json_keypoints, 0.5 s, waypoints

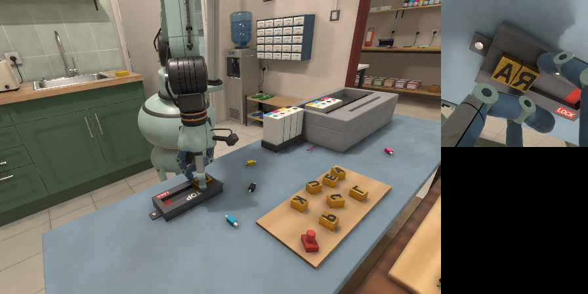R 375 -177 45, 1 1 -100, -2 -100 -1, 50, tips 0 29 102, 30 17 146, -31 17 146. Base. Camera 802 -419 371, -73 52 -45, 61 79 -7
{"arm": {"points": [373.6, -178.1, 165.1, 375.9, -142.5, 45.3, 374.6, -212.4, 44.9], "thumb": [0.0, 28.6, 102.1], "index": [30.0, 17.4, 146.2], "middle": [-30.9, 17.5, 146.4]}, "base": [0.0, 0.0, 0.000]}

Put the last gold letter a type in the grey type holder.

{"arm": {"points": [373.6, -178.1, 185.1, 375.9, -143.0, 65.3, 374.6, -211.9, 64.9], "thumb": [0.0, 28.5, 101.7], "index": [29.3, 17.0, 146.7], "middle": [-29.8, 17.3, 146.4]}}
